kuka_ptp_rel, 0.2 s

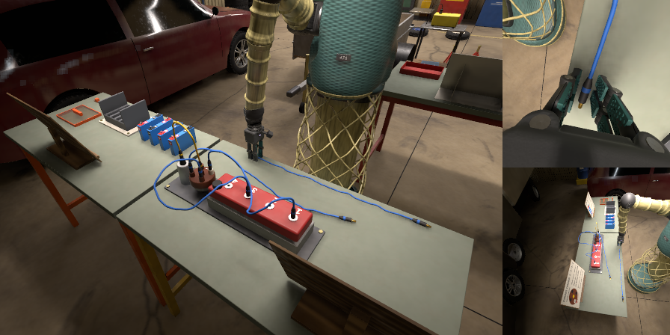R joints 115 -3 -12 128 -45 17 144, 485 -299 18, 0 0 -100, 98 -21 0, 28. Torso joints 827. Camera 1478 140 815, -71 -33 -63, -40 92 -4

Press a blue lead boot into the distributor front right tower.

PTP_REL {A1 0.01, A2 -0.07, A3 -0.01, A4 0.02, A5 0.03, A6 -0.03, A7 0.00}
GRIP(0.0)
